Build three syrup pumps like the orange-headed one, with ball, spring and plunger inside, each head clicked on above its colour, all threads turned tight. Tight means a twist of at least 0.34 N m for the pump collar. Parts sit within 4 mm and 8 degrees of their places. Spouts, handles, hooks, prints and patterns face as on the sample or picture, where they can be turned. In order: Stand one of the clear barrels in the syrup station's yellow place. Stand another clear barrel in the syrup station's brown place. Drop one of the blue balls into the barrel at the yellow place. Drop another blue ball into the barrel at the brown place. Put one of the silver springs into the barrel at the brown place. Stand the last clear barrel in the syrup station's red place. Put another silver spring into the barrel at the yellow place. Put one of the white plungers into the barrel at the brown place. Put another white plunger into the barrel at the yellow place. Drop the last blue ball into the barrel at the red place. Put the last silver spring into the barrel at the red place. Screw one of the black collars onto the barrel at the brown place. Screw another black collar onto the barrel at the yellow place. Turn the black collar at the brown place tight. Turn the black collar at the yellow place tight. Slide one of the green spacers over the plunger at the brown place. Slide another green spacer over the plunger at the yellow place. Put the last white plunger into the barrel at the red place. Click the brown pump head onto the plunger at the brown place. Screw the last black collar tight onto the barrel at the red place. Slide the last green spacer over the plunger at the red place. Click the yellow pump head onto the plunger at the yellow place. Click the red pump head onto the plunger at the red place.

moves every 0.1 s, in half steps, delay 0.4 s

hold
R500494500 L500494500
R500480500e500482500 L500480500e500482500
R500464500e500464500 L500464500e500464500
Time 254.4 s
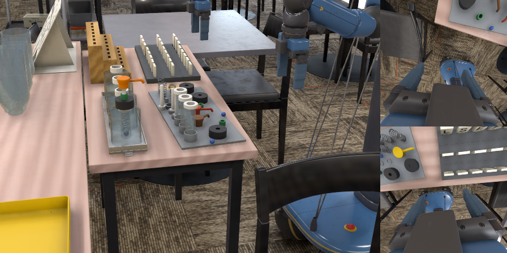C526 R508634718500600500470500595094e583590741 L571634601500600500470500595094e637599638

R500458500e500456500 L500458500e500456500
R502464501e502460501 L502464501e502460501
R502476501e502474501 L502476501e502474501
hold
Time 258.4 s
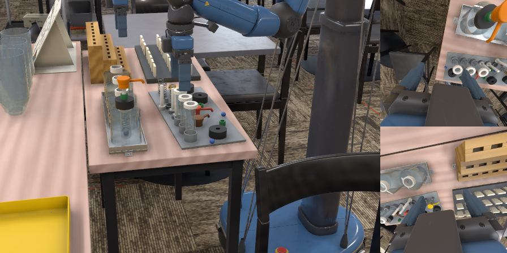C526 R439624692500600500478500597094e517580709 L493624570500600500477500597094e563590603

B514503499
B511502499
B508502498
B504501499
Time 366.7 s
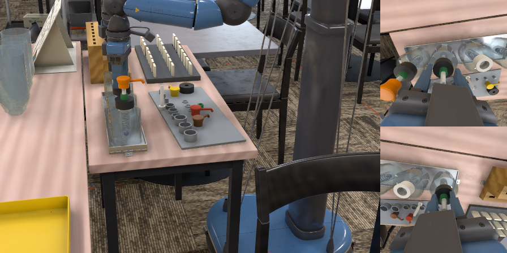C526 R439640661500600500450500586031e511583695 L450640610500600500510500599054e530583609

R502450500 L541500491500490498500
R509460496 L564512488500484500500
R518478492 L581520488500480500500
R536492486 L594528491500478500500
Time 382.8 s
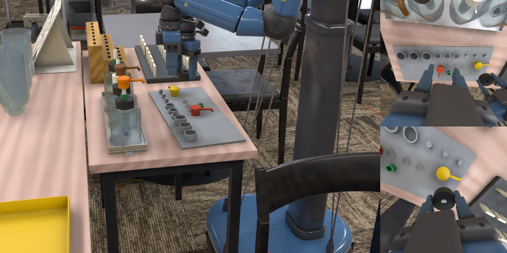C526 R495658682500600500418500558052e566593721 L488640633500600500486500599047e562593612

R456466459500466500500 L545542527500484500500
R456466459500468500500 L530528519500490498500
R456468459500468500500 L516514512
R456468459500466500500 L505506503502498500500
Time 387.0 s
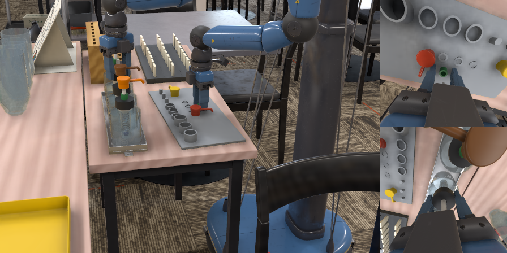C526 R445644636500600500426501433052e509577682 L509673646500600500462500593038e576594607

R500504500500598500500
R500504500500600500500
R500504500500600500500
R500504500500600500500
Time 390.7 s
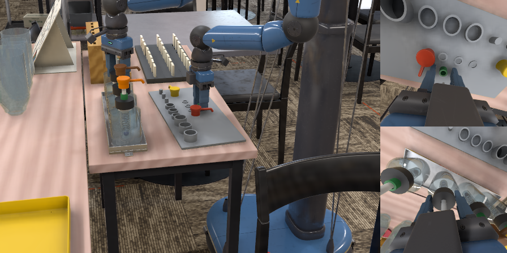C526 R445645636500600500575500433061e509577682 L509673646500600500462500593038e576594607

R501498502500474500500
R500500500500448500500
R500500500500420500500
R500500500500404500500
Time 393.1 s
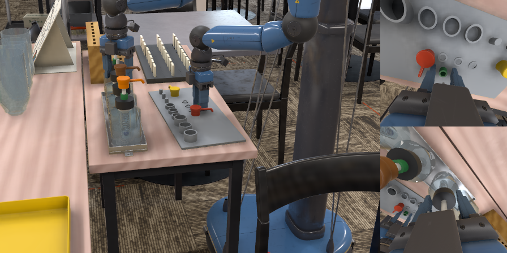C526 R445645636500600500404500527062e509577682 L509673646500600500462500593038e576594607

R500500500500398500500
R500500500500398500500
R500498500500400500500
R500498500500400500500
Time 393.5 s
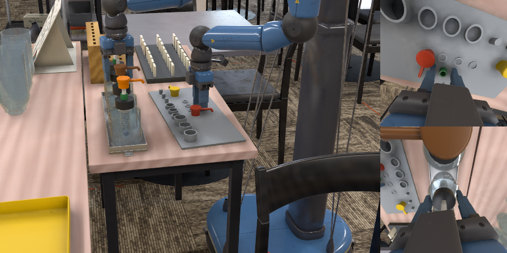C526 R445645636500600500412500452062e509577683 L509674646500600500462500593038e576594607

R500500500500400500500
R502500500500408500500
R502500500500420500500
R500500500500444500500
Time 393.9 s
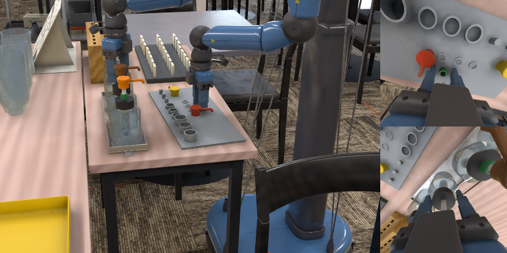C526 R445645636500600500471500404062e509577682 L509674646500600500462500593038e576594607

R500498500500476500500
hold
hold
R500500500500500500481
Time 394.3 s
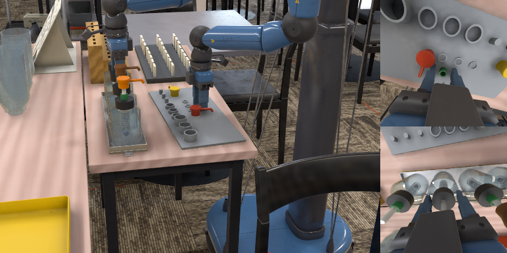C526 R445645636500600500536500407062e509577682 L509674646500600500462500593038e576594607

hold
hold
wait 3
R500500500500504500500
R500500500500518500500
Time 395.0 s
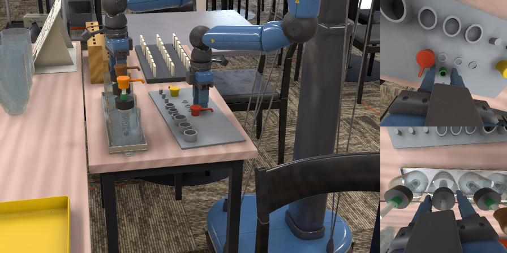C526 R445645636500600500541500409061e509577682 L509674646500600500462500593038e576594607

R500500500500538500500
R500500500500566502500
R500500500500590502500
R500500500500598500500
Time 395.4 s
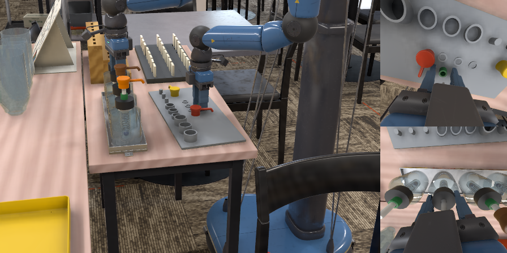C526 R445645636500600501540500408052e509577682 L509674646500600500462500593038e576594607

R500500500500600500500
R500500498500602500500
R500500498500602500500
R500500498500600500500
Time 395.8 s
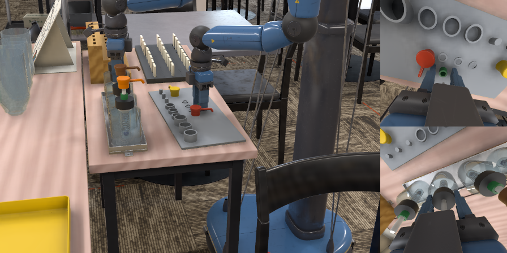C526 R445645636500600500493500400052e509577682 L509674646500600500462500593038e576594607

R500500500500600500500
R500500500500600500500
R500500500500602500500
R500500500500602500500
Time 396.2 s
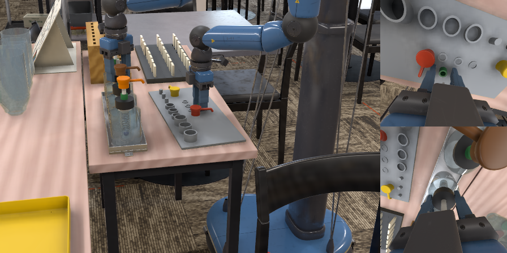C526 R445645636500600500425500434052e509577682 L509673646500600500462500593038e576594607

R500500500500600500500
R500500500500600500500
R500500500500602500500
R500500500500602500500
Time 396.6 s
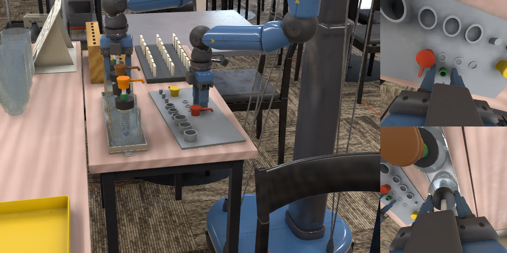C526 R445645636500600500400500505052e509577683 L509674646500600500462500593038e576594607

R500500500500600500500
R500500500500600500500
R500500500500602500500
R500500500500602500500
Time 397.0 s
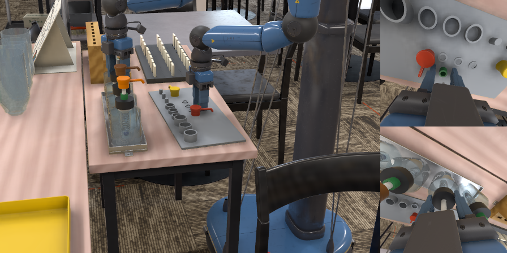C526 R445645636500600500432500574052e509578683 L509674646500600500462500593038e576594607

R500500500500600500500
R500500500500600500500
R500500500500602500500
R500500500500600500500
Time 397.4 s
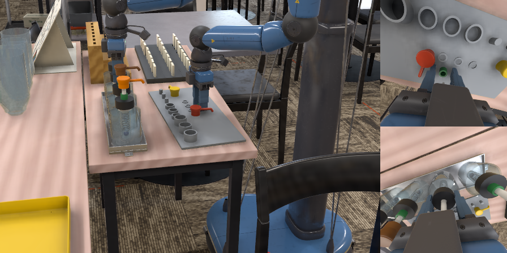C526 R445645636500600500503500600052e509578683 L509674646500600500462500593038e576594607

R500500500500600500500
R500500500500602500500
R500500500500602500500
R500500500500600500500
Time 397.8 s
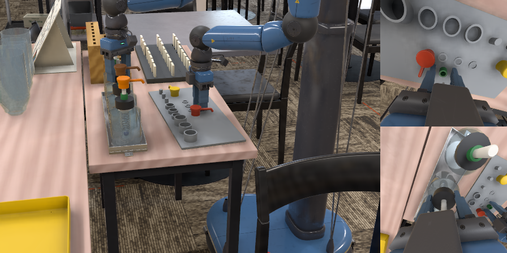C526 R445645636500600500572500569052e509578683 L509674646500600500462500593038e576594607

R500500500500598500500
R500500500500588500500
R500500500500570500500
R500500500500540500500
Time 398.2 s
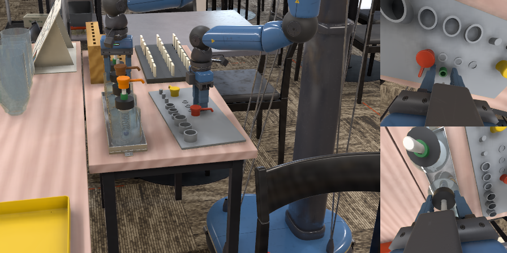C526 R445645636500600500600500498052e509577682 L509674646500600500462500593038e576594607

hold
hold
R500500500500500500510 L500500500500500500478
hold
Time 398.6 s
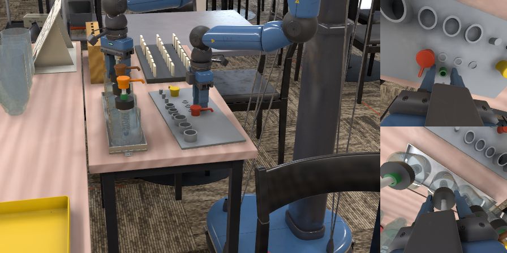C526 R445645636500600500578500438052e509577682 L509674646500600500462500593038e576594607

hold
hold
hold
hold
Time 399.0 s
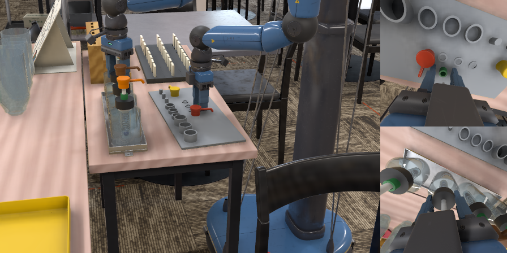C526 R445645636500600500574500433052e509577682 L509674646500600500462500593038e576594607

R502498500500496500500
R502498500500482500500 L502496500
R500500500500460500500 L502492500
R500500500500432500500 L500480498
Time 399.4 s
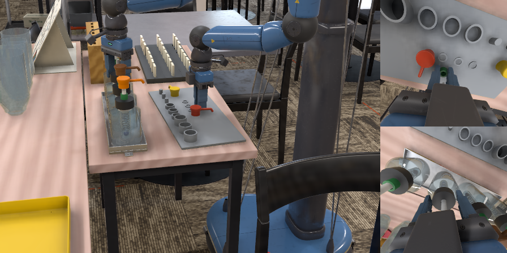C526 R445646636500600500574500433062e509577682 L509674646500600500462500593019e576594607

R500500500500410500500 L500468498
R500500500500400500500 L500448498
R500500500500396500500 L501432494500502500500
R500498500500396500500 L502430482500504500500
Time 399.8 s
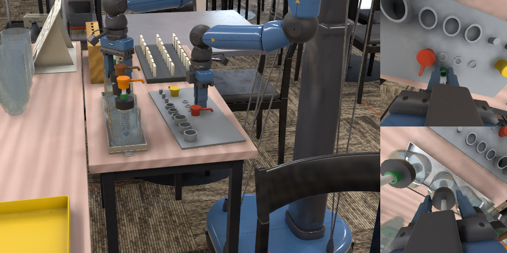C526 R445645636500600500588500452062e509577682 L509672646500600500462500593019e576594607

R502498500500398500500 L505434470498506500500
R502500500500398500500 L507442452498512500500
R500500500500396500500 L510450432500516500500
R500500500500398498500 L513458419500518500500
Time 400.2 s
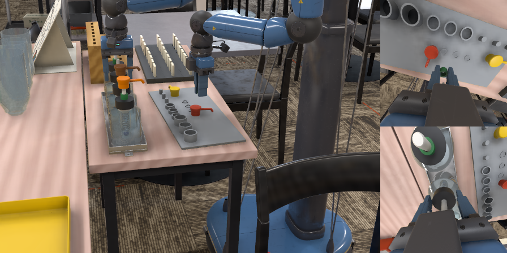C526 R445645636500600500596500527062e509577682 L509660645500600501463499593019e578594606

R500500500500398500500 L515462411498520500500
R500498500500396500500 L513462409498520500500
R500498500500396500500 L514462407498520500500
R500500500500398500500 L514464407498520500500
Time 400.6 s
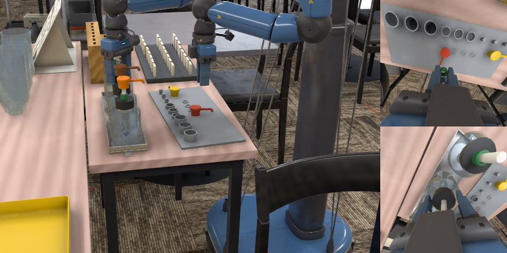C526 R445645636500600500549500587062e509578683 L511647633500600501472499596019e584594604

R500500500500398500500 L514466407498522500500
R500500500500396500500 L514466407498522500500
R500500500500396500500 L513466411498520500500
R500500500500398500500 L512468421498518500500
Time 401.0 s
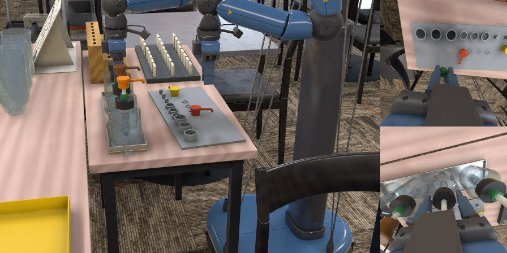C526 R445645636500600500472500596062e509577682 L514639612500600501487499599019e592592606

R500498500500398500500 L509474434498514500500
R500498500500398500500 L505482452498510500500
R500500500500400502500 L505490470498508500500
R500500500500410502500 L501496486
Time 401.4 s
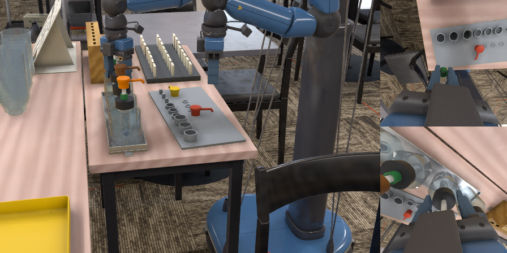C526 R445646636500600500412500547062e509577682 L517631593500600501503499600019e592592612

R502500500500428500500 L501498496
R502498500500460500500
R500498500500488500500
R500500500
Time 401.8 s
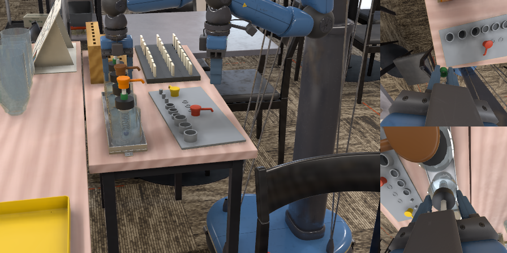C526 R445646636500600500404500473062e509577682 L518628584500600500510500599019e588593614

hold
R500500500500500500481
hold
hold
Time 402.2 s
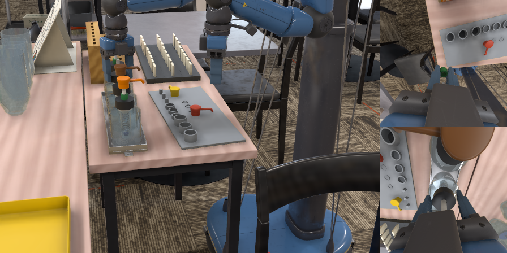C526 R445645636500600500414500449062e509577683 L518627583500600500510500599019e588593614

hold
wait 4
R500500500500504500500
R500500500500518500500
R500500500500536500500
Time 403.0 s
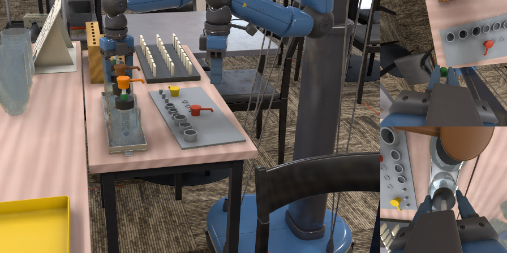C526 R445645635500600500414500449053e509577682 L518627583500600500510500599019e588593614

R500500500500562500500
R500500500500584500500
R500500500500594500500
R500500500500596500500
